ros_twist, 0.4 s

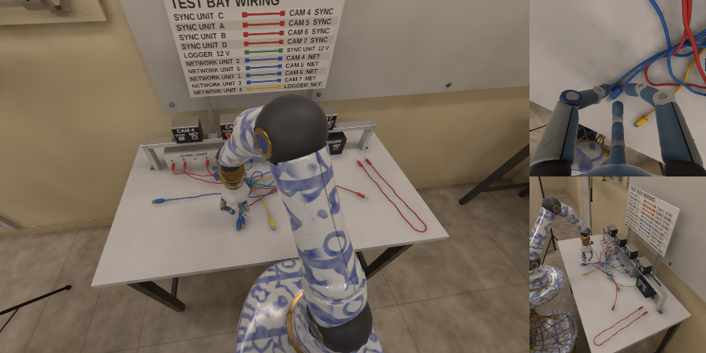R 433 177 855, -3 0 -100, 18 -98 -1, 24, tips 0 -19 147, 18 10 146, -17 10 147. Base. Head -8 50. Camera 16 140 1524, 64 -9 -77, -14 -99 0

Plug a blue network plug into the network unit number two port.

twist: {linear: {x: 0.004, y: 0.000, z: -0.061}, angular: {x: -0.01, y: -0.05, z: 0.00}}
gripper: {position: 0.009}
thumb: {thumb_x: 0.000, thumb_y: 0.016, thumb_z: 0.000}
index: {index_x: -0.014, index_y: -0.007, index_z: 0.000}
middle: {middle_x: 0.016, middle_y: -0.009, middle_z: 0.000}
cmd_vel: {linear: {x: 0.000, y: 0.000}, angular: {z: 0.000}}
head: {pan: 0.00, tilt: 0.00}
